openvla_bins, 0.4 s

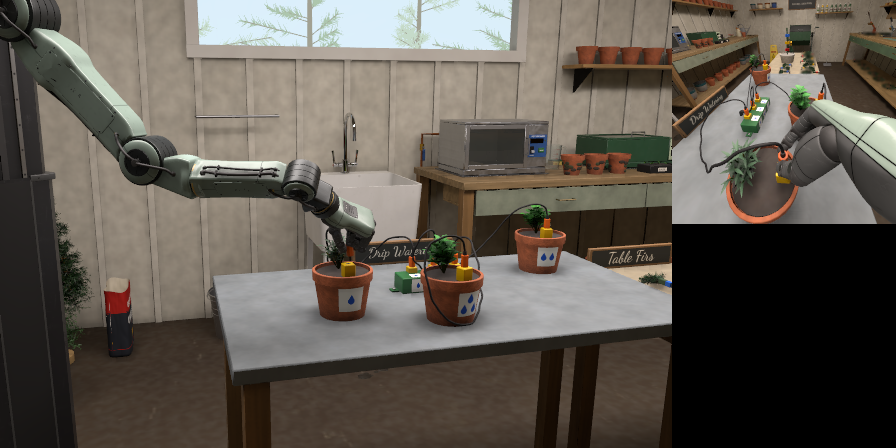R 33 50 1456, -8 67 74, 99 0 11, 2, tips 12 40 148, 22 69 150, 8 54 75, -14 52 67. Base. Camera 543, 0 -98 -21

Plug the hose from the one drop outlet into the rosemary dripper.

128 132 130 128 127 133 0 127 127 128 128 128 128 128 128 128 128 128 128 128 128 128
